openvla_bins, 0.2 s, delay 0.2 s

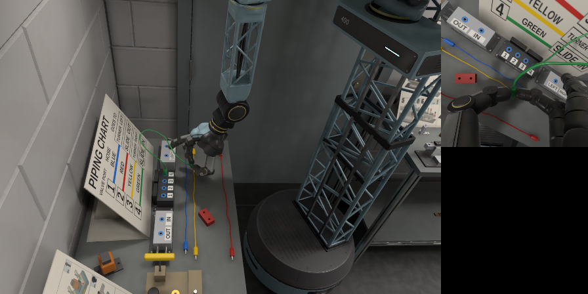R -96 64 1126, -47 68 55, -52 -73 45, 6, tips 0 -18 158, 30 99 174, 0 12 160, -30 94 177. Camera 955, 9 -72 -68

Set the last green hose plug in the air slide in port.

122 140 111 119 129 159 0 128 128 128 128 128 128 128 128 128 128 128 128
